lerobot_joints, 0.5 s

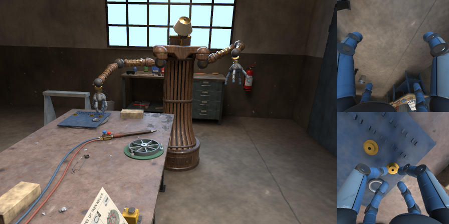R joints 93 90 -111 75 96 -69 -91, 447 -859 847, 0 0 -100, 32 95 0, 44, tips 0 -32 179, 31 0 179, 0 32 179, -31 0 179. L joints 95 117 -84 126 102 -64 -3, 551 478 1163, 32 4 -95, -75 62 -23, 195, tips 0 110 179, 110 0 179, 0 -110 179, -110 0 179. Torso joints 311. Base. Camera 2730 -406 1571, -95 10 -31, 9 100 3
{"right_j1.pos": 93.4, "right_j2.pos": 90.0, "right_j3.pos": -111.4, "right_j4.pos": 74.9, "right_j5.pos": 95.9, "right_j6.pos": -69.2, "right_j7.pos": -91.0, "right_grip.pos": 23, "right_thumb_x.pos": 0.0, "right_thumb_y.pos": -32.0, "right_thumb_z.pos": 178.9, "right_index_x.pos": 31.1, "right_index_y.pos": -0.1, "right_index_z.pos": 178.8, "right_middle_x.pos": 0.2, "right_middle_y.pos": 31.6, "right_middle_z.pos": 179.1, "right_ring_x.pos": -31.2, "right_ring_y.pos": 0.1, "right_ring_z.pos": 178.8, "left_j1.pos": 95.2, "left_j2.pos": 116.6, "left_j3.pos": -84.0, "left_j4.pos": 126.4, "left_j5.pos": 102.3, "left_j6.pos": -64.3, "left_j7.pos": -3.3, "left_grip.pos": 100, "left_thumb_x.pos": 0.0, "left_thumb_y.pos": 109.7, "left_thumb_z.pos": 178.8, "left_index_x.pos": 109.8, "left_index_y.pos": 0.0, "left_index_z.pos": 178.8, "left_middle_x.pos": 0.0, "left_middle_y.pos": -109.8, "left_middle_z.pos": 178.8, "left_ring_x.pos": -109.8, "left_ring_y.pos": 0.0, "left_ring_z.pos": 178.8, "t1.pos": 310.9, "forward.pos": 0.0, "left.pos": 0.0, "turn_left.pos": 0.0}

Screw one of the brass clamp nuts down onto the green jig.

{"right_j1.pos": 93.3, "right_j2.pos": 89.4, "right_j3.pos": -111.7, "right_j4.pos": 74.6, "right_j5.pos": 95.4, "right_j6.pos": -68.7, "right_j7.pos": -91.1, "right_grip.pos": 23, "right_thumb_x.pos": 0.0, "right_thumb_y.pos": -32.0, "right_thumb_z.pos": 178.9, "right_index_x.pos": 31.5, "right_index_y.pos": -0.1, "right_index_z.pos": 178.9, "right_middle_x.pos": 0.2, "right_middle_y.pos": 32.1, "right_middle_z.pos": 179.4, "right_ring_x.pos": -31.5, "right_ring_y.pos": 0.1, "right_ring_z.pos": 178.9, "left_j1.pos": 95.1, "left_j2.pos": 116.5, "left_j3.pos": -84.3, "left_j4.pos": 126.6, "left_j5.pos": 102.0, "left_j6.pos": -64.1, "left_j7.pos": -3.1, "left_grip.pos": 100, "left_thumb_x.pos": 0.0, "left_thumb_y.pos": 109.7, "left_thumb_z.pos": 178.8, "left_index_x.pos": 109.8, "left_index_y.pos": 0.0, "left_index_z.pos": 178.8, "left_middle_x.pos": 0.0, "left_middle_y.pos": -109.8, "left_middle_z.pos": 178.8, "left_ring_x.pos": -109.8, "left_ring_y.pos": 0.0, "left_ring_z.pos": 178.8, "t1.pos": 313.7, "forward.pos": 0.0, "left.pos": 0.1, "turn_left.pos": 0.0}
